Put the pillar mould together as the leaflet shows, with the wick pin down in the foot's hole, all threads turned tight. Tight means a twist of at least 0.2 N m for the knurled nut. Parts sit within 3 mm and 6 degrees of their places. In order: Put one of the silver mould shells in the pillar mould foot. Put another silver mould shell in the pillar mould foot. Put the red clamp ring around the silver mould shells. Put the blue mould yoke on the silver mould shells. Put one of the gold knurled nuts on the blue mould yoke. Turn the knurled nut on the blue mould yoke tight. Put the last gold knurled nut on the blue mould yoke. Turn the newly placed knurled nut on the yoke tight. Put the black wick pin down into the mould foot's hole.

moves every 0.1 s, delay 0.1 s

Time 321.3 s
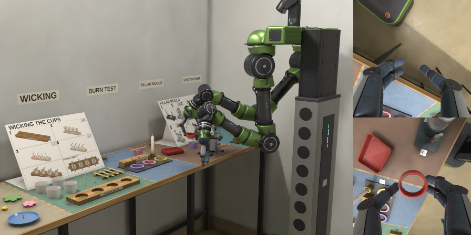C511 R521624781499600500595501468051t500466645i512535647m488534646e615602797 L530641708500600501479500402033t500525646i512475647m488476647e610625737

R551486548500507499500
R550491546500507499500
R547497543500506499500
R538510535501505499500
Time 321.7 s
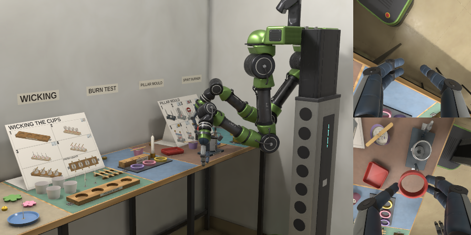C511 R537618796499600499592501461051t500466645i512535647m488534646e624610803 L531641708500600501479500402033t500525646i512475647m488476647e610625737

R528523526
R517529515501502499500
R509527508
R504518503500501500500
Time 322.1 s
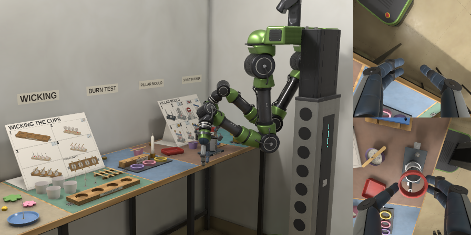C511 R547624805500600500590500457051t500466645i512535647m488534646e634616807 L531641708500600500479500402033t500525646i512475647m488476647e610625737

hold
hold
hold
hold
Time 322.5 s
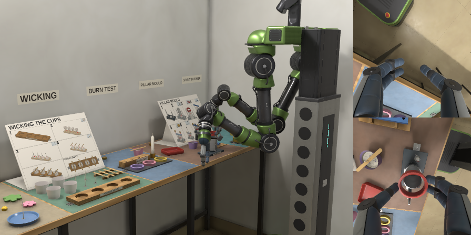C511 R548628806500600500590500456051t500466645i512535647m488534646e637618808 L530641708500600500479500402033t500525646i512475647m488476647e610625737

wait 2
R502503500
R502506501
R502510501
R502513501
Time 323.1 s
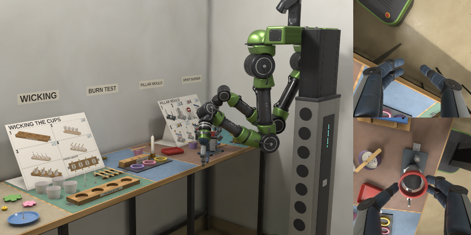C511 R548630806500600500590500456051t500466645i512535647m488534646e637618808 L530641708500600500479500402033t500525646i512475647m488476647e610625737

R502517500
R502521500
R501522500
R501522500
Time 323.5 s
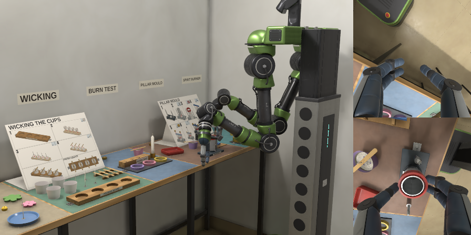C511 R548635806500600500590500456051t500466645i512535647m488534646e640619808 L530641708500600500479500402033t500525646i512475647m488476647e610625737

R501519500
R501514500
R501508500
hold
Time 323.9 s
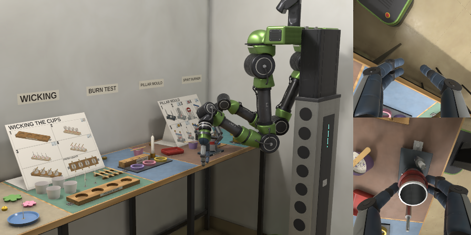C511 R548641806500600500590500456051t500466645i512535647m488534646e642620809 L530641708500600500479500402033t500525646i512475647m488476647e610625737

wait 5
Rt500508499i500493499m500493499
Rt500501500i500499500m500499500
Rt500499500i500502500m500502500
Rt500498500i500503500m500503500
Rt500497500i500504500m500504500
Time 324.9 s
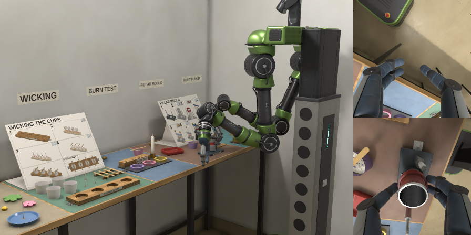C511 R548642806500600500590500456055t500464645i512537647m488536647e643620809 L530641708500600500479500402033t500525646i512475647m488476647e610625737

Rt500493500i500507500m500507500
Rt500493500i500505500m500505500
Rt500495500i500502500
hold
hold
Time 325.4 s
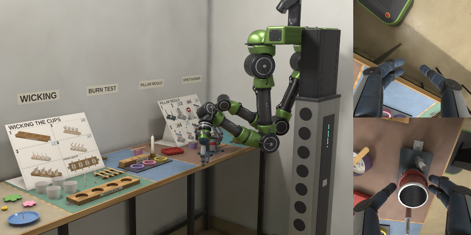C511 R548642806500600500590500456068t500457645i512542647m488542647e643620809 L530641708500600500479500402033t500525646i512475647m488476647e610625737

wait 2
R501490500t500492500i500508500m500509500
R501478500t500483500i500517500m500517500
R501463500t500479500i500521500m500524500
R502454500t500475500i500525500m500525500
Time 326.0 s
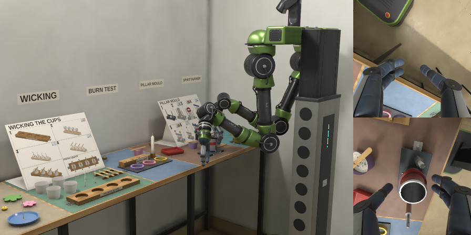C511 R548638806500600500590500456089t500447646i512552647m488552647e642620809 L531641708500600500479500402033t500525646i512475647m488476647e610625737

R506454503500501500500
R511463506500502500500i500511499
R522481514500503500500
R531498523500504500500t500499500
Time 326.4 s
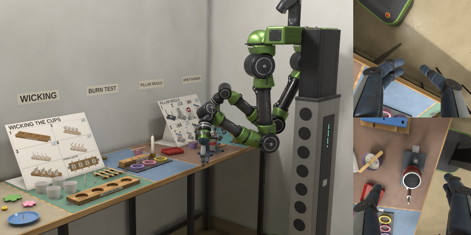C511 R550625807499600500589501455126t500425646i512573647m488574647e637618808 L530641708500600500479500402033t500525646i512475647m488476647e610625737

R532512536500506499500
R526519547500508499500
R512520557500509499500
R499519562500510500500
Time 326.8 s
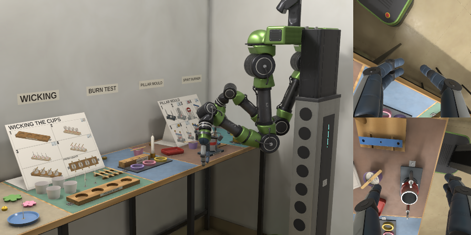C511 R559628818500600500586500449126t500425646i512574646m488574647e644621811 L531641708500600501479500402033t500525646i512475647m488476647e610625737

R489518564500510500500
R484517563501509500500
R483518556501508500500
R486521545501506500500
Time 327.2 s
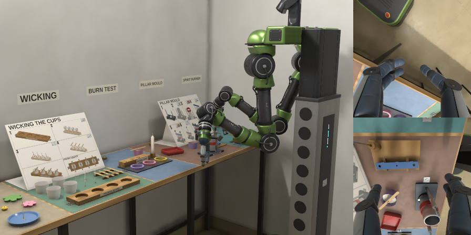C511 R556634838501600499580499440126t500425646i512574646m488574647e645621817 L530641708500600500479500402033t500525646i512475647m488476647e610625737

R491523530
R496523516501502501500
R499516507
hold
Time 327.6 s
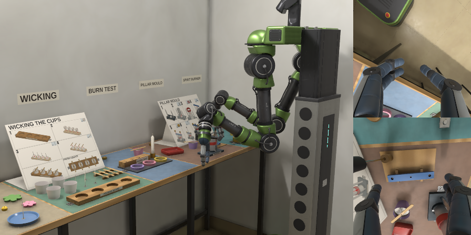C511 R553641848501600500578499437126t500425646i512574646m488574647e643620820 L530641708500600500479500402033t500525646i512475647m488476647e610625737

hold
hold
hold
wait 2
R501506500500501500500
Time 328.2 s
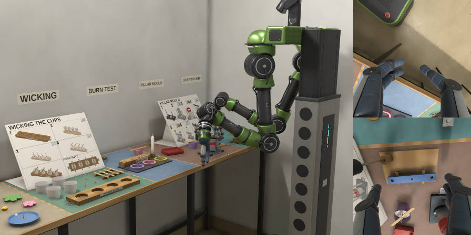C511 R552643849500600500578500437126t500425646i512574646m488574647e644620820 L531641708500600500479500402033t500525646i512475647m488476647e610625737

R500514500
R501520500
R501522500
R501519500
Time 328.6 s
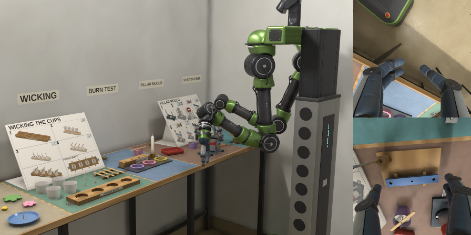C511 R552647849500600500577500436126t500425646i512574646m488574647e645621820 L531641708500600500479500402033t500525646i512475647m488476647e610625737

R501515500
R501509500
hold
hold
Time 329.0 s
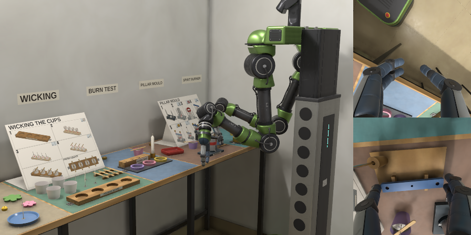C511 R552652849500600500577500436126t500425646i512574646m488574647e646621819 L531641708500600500479500402033t500525646i512475647m488476647e610625737

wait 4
Rt500505500i500495500m500495500
hold
Ri500495500
Rt500502501i500498501m500499501
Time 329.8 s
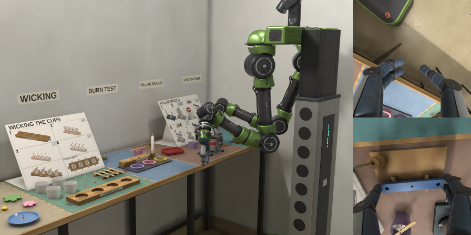C511 R552652849500600500577500436126t500427645i512571646m488571647e647621819 L531641708500600500479500402033t500525646i512475647m488476647e610625737

Rt500509504i500494503m500494503
Rt500516505i500489504m500488504
Rt500517505i500486504m500486504
hold
hold
